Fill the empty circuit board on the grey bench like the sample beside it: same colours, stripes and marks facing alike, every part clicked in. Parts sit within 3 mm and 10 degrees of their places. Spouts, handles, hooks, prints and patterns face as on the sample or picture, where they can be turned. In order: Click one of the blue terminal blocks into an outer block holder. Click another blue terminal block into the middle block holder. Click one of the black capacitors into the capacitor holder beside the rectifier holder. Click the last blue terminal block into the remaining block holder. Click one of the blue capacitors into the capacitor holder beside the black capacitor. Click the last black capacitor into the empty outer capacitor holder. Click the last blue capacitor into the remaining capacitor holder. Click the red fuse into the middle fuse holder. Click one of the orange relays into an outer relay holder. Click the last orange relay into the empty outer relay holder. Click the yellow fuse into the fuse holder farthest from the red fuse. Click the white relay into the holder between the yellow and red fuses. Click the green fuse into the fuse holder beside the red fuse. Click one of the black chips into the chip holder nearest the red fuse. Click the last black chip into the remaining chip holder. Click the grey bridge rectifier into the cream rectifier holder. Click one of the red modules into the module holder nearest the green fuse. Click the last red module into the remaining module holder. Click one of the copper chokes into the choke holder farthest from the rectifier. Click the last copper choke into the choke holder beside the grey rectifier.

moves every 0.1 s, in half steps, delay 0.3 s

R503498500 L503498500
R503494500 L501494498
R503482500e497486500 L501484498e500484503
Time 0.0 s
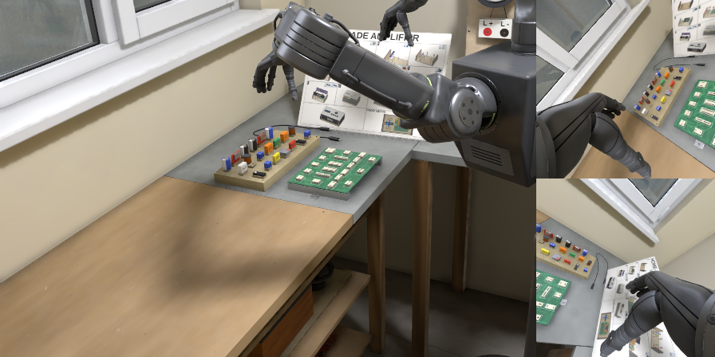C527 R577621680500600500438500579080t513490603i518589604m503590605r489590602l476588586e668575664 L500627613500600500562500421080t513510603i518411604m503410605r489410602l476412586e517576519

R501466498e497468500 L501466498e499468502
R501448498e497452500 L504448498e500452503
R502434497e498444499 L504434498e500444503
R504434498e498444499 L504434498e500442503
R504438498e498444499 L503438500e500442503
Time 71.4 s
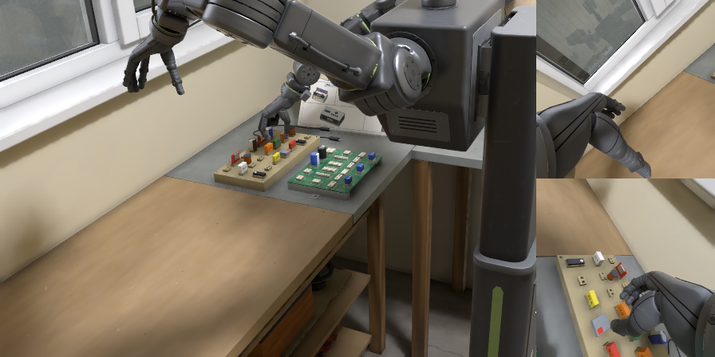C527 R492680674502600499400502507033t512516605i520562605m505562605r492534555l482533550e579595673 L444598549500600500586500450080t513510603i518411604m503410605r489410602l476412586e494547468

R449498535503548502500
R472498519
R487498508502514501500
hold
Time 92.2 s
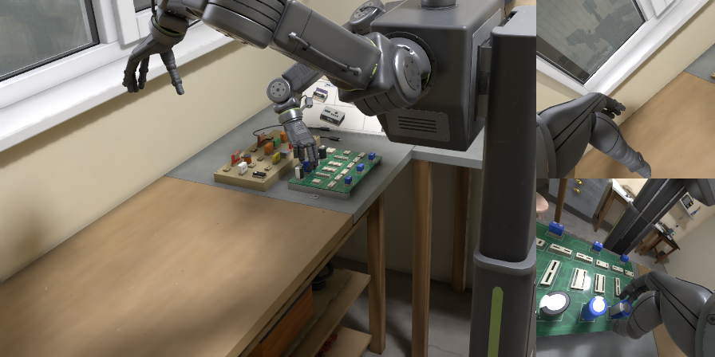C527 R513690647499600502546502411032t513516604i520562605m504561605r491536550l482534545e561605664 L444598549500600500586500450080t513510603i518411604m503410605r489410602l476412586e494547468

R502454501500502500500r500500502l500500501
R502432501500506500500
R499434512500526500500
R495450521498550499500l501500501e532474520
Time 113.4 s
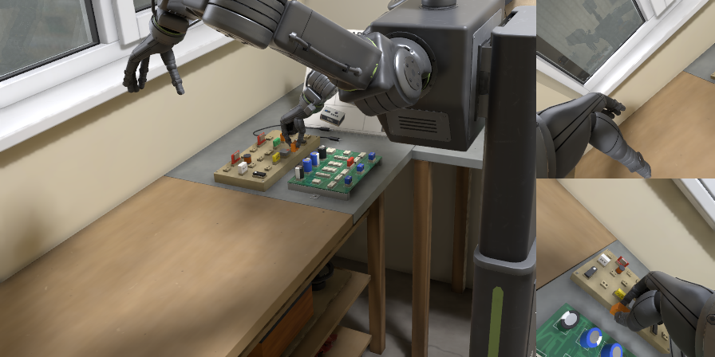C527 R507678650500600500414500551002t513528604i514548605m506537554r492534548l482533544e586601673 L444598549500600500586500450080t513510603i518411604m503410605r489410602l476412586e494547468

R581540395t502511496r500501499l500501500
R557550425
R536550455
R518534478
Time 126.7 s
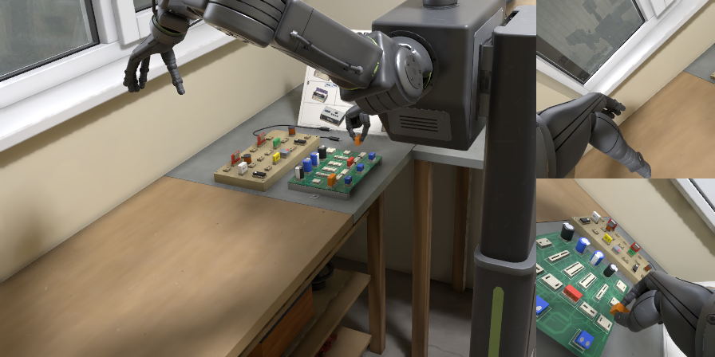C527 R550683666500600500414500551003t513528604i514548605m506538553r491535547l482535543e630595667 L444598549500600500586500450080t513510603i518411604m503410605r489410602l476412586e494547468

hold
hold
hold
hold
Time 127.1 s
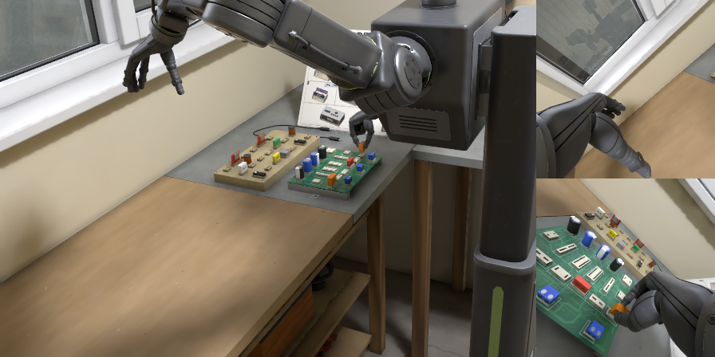C527 R551687665500600500414500551003t513528604i514548605m506538553r491535547l482535543e629596668 L444598549500600500586500450080t513510603i518411604m503410605r489410602l476412586e494547468

hold
R501498498500502500500
hold
R501498498
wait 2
Rm499500502r500501500
hold
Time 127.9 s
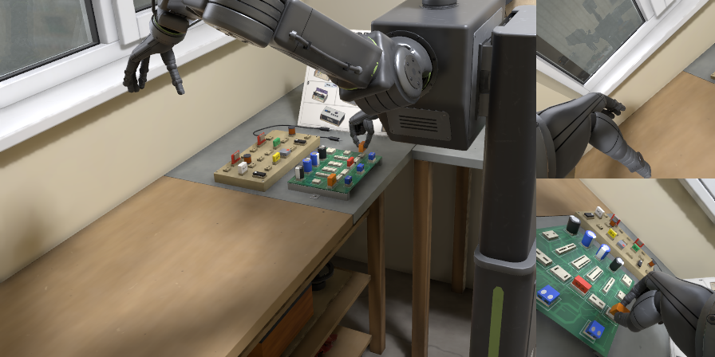C527 R551687665500600500414500551003t513528604i514548605m506538553r491535547l482535543e629596668 L444598549500600500586500450080t513510603i518411604m503410605r489410602l476412586e494547468

Rm499500503
hold
Rm500500503
hold
Rm500500503
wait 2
R500502500498500499500m500499504
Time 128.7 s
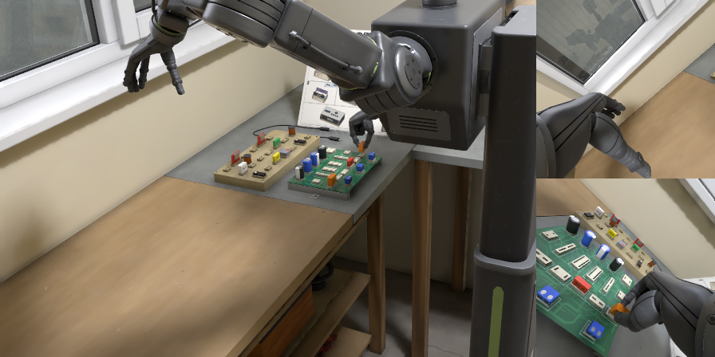C527 R551687665500600500414500551003t513528604i514548605m505538557r491536547l482535543e629596668 L444598549500600500586500450080t513510603i518411604m503410605r489410602l476412586e494547468

R497504500
R497508500500498497500m500498504
R498510499m500498504
R501510498m500498504
R501508498500500500500m500498504
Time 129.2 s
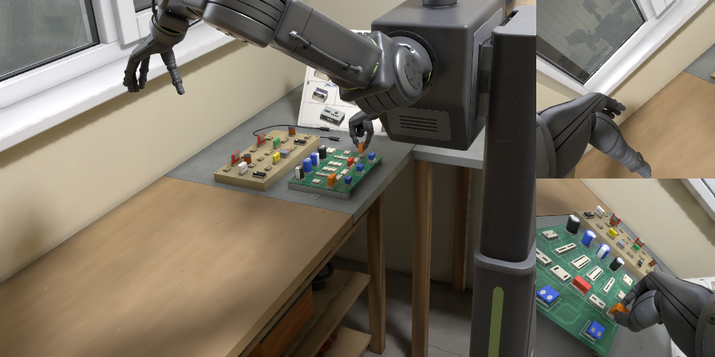C527 R551687665501600499414501551002t513528604i514548605m505537562r491536547l482535543e628596668 L444598549500600500586500450080t513510603i518411604m503410605r489410602l476412586e494547468

R501506498
hold
hold
hold
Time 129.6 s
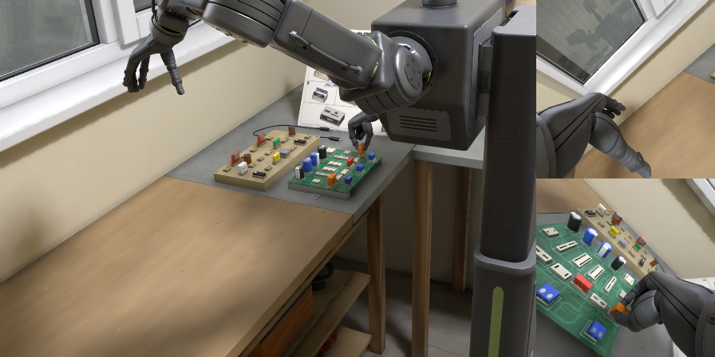C527 R550689665501600499414502551001t513528604i514548605m505534567r491536547l482535543e627597669 L444598549500600500586500450080t513510603i518411604m503410605r489410602l476412586e494547468

Rm500499504
Rm500503507
Rm500503507
Rm500503507
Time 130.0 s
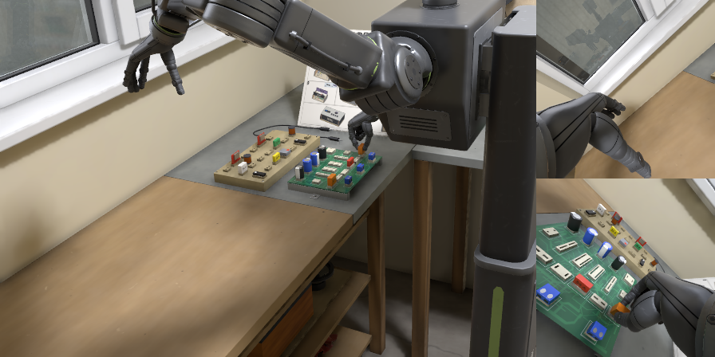C527 R550689665501600499414502551000t513528604i514547605m505534568r491536547l482535543e627597669 L444598549500600500586500450080t513510603i518411604m503410605r489410602l476412586e494547468

hold
Rm500500504
Rm500500504
hold
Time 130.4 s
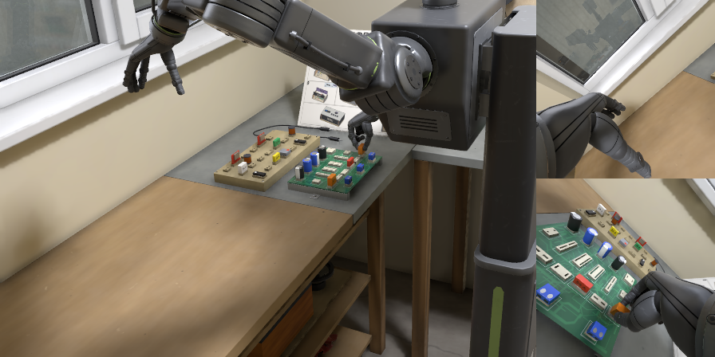C527 R550689665501600499414502551002t513528604i514547605m505536577r491536547l482535543e627597669 L444598549500600500586500450080t513510603i518411604m503410605r489410602l476412586e494547468

hold
Rm500500504
hold
Rm499500504
Rm499501504
Rm500501504
Rm500501504
hold
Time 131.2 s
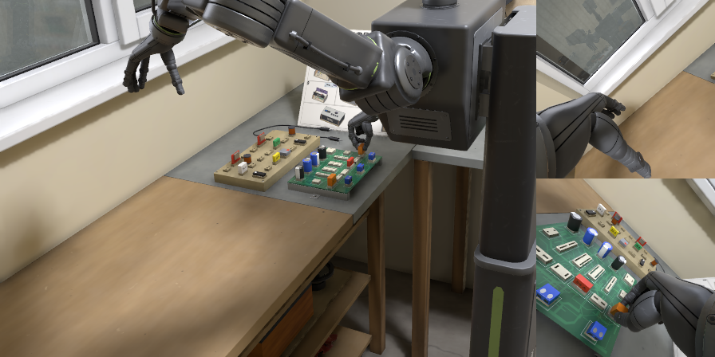C527 R550689665501600499414502551002t513528604i514547605m505536586r491536547l482535543e627597669 L444598549500600500586500450080t513510603i518411604m503410605r489410602l476412586e494547468

hold
R503504500m500502504
R503506500
R503512500m500502505
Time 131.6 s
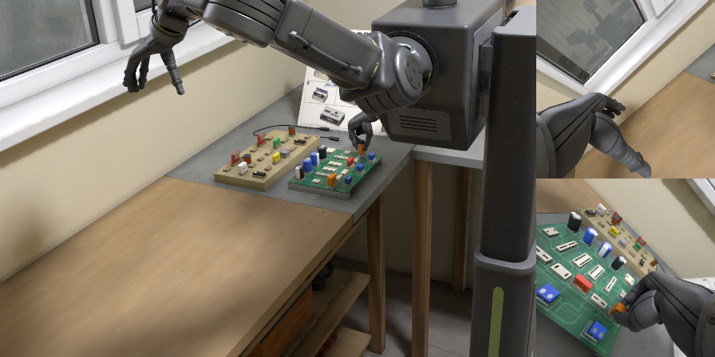C527 R550689665501600499414502551002t513527604i514547605m504537590r491536547l482535543e627597669 L444598549500600500586500450080t513510603i518411604m503410605r489410602l476412586e494547468

R503518500m501503505
R501524498m500505506
R503528500m500507507
R503530500
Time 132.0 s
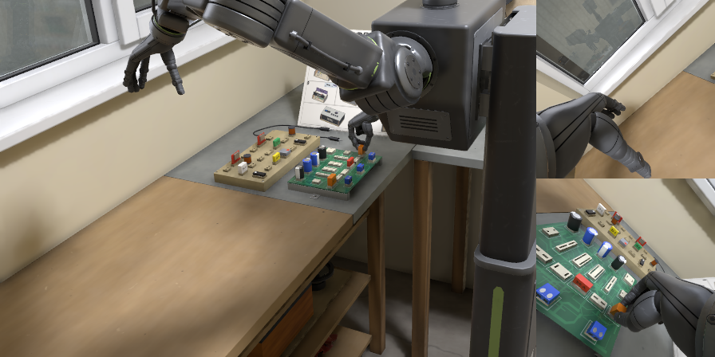C527 R550689665501600499414501551002t513527604i514547605m504537591r491536547l482535543e627597669 L444598549500600500586500450080t513510603i518411604m503410605r489410602l476412586e494547468

R503528500
Rm500505506
Rm499507507
R504514498m499509507
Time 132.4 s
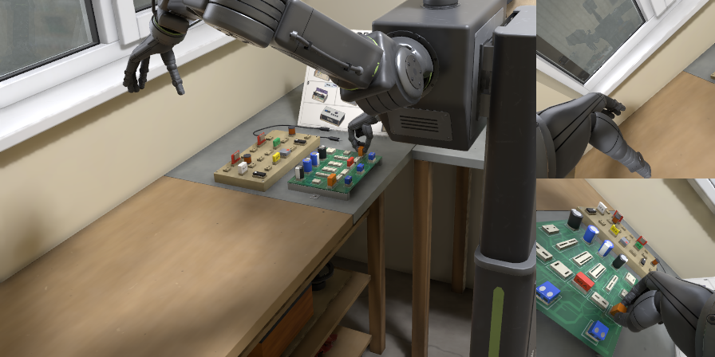C527 R550690665501600500414501551001t512527604i514547605m504536590r491536547l482535543e625598669 L444598549500600500586500450080t513510603i518411604m503410605r489410602l476412586e494547468

R504502498m498511508
R503500500
Rm498511508
hold
hold
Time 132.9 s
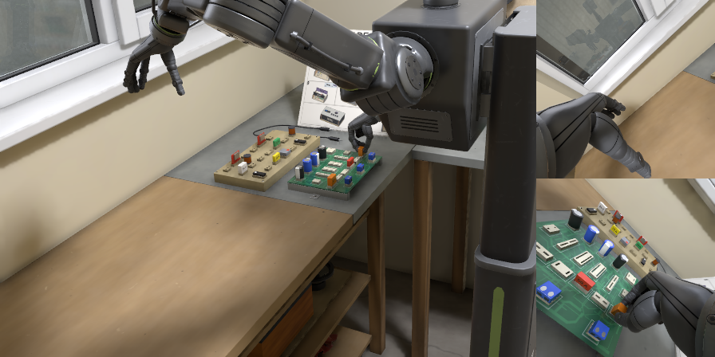C527 R550690664501600500414501551002t512528604i514548605m504537590r491536547l482535543e625598669 L444599549500600500586500450080t513510603i518411604m503410605r489410602l476412586e494547468

hold
R502502501t501505499i501494498m500499501
R502500501t500499500i500499500m500499500
R503498500i500501500m500500499
R503496500t500499500i500502500m500501500
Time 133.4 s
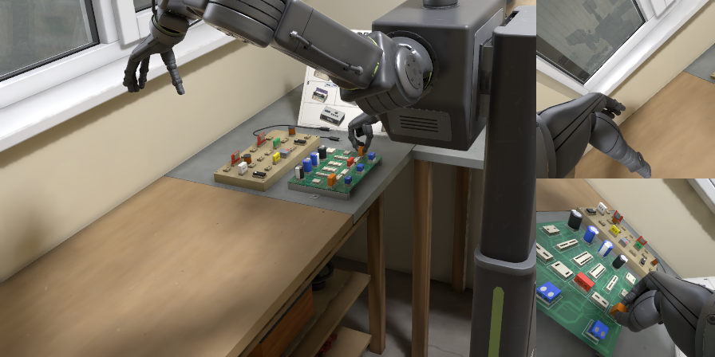C527 R550690665501600499414501551003t512528604i514548605m504539591r491536547l482535543e626598669 L444598549500600500586500450080t513510603i518411604m503410605r489410602l476412586e494547468

R501482498t500499500i500503500
R494468498t500498500i499504500m500499499
R465454495t500497500i499504500m501495485r500500503l500499501
R430448492m501495482r500498505l500498505
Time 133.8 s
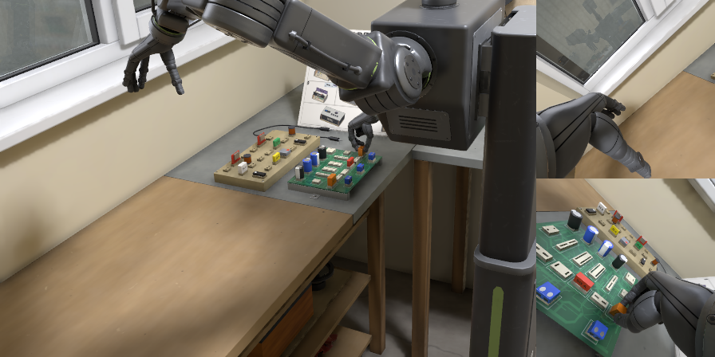C527 R550690665502600499414502551006t512526604i513550605m504539591r491536547l482535543e626597669 L444598549500600500586500450080t513510603i518411604m503410605r489410602l476412586e494547468

R394458492t501500500i500502500m501497483r500499503l500499503
R370476490m500501489r500498505l500499502e385514532
R359490489502500501500t500501500m500502491l501499502e363516529
R354494489m500501493l501499503e354512520
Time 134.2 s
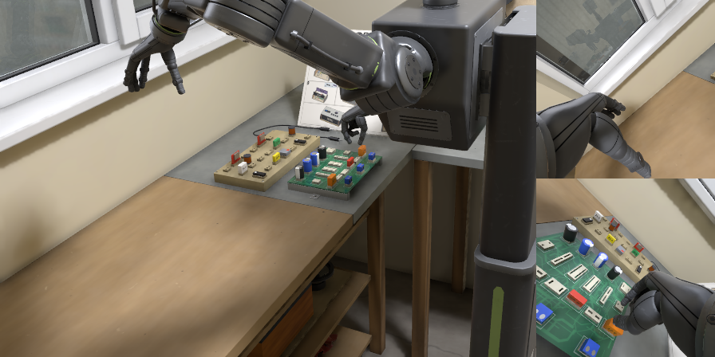C527 R544683664501600499414502551008t512523604i513554605m505534576r491535551l482533545e626597669 L444598549500600500586500450080t513510603i518411604m503410605r489410602l476412586e494547468

R354496489m500500497r500500502e357510510
R355496487m500500498e357512498
R358498486500500503500l500500501e360510488
R365498487
